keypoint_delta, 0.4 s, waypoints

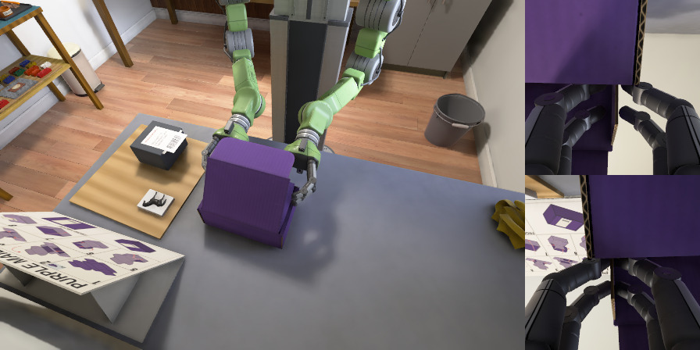R -144 528 392, -34 12 -93, 94 -1 -34, 0, tips 19 -6 146, 18 6 146, -18 6 146, -18 -6 146. L 38 530 327, -34 12 -93, 94 0 -34, 14, tips 19 16 146, 18 -14 147, -18 -15 147, -18 16 146. Base. Camera 645, -3 81 59, 100 4 0

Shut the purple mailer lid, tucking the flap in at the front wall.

R500500500496503502504503499t500522486i500466477m500465476r500534478 L530490570539500486461500514t500522500i500476500m500478500r500522500 B500500500
